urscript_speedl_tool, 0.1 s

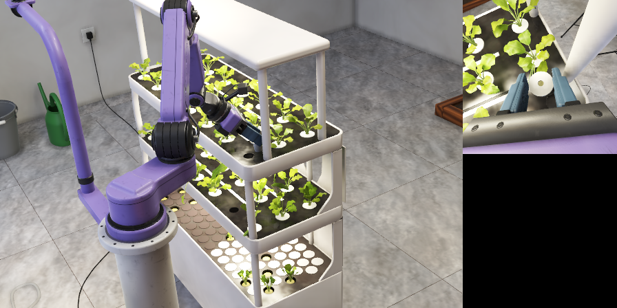R -1 853 1614, 68 71 18, 26 0 -97, 41. Camera 898, -4 49 87, 100 8 0

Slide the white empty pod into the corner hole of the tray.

speedl(in_tool([-0.010, 0.017, -0.042, 0.00, 0.00, 0.00]), a=5)
rq_move(155)
